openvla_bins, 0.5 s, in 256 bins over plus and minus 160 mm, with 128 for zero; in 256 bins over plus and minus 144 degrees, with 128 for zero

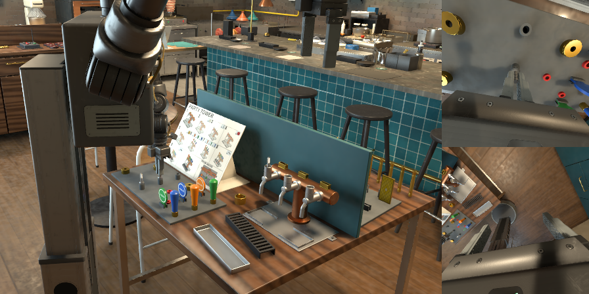R 177 -169 800, -2 93 36, 15 36 -92, 110. L -252 101 1802, -2 93 36, 59 30 -75, 9. Base. Camera 817, 2 -93 -36

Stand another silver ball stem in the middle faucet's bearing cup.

128 128 128 128 128 128 255 134 104 115 128 128 128 13 128 128 128
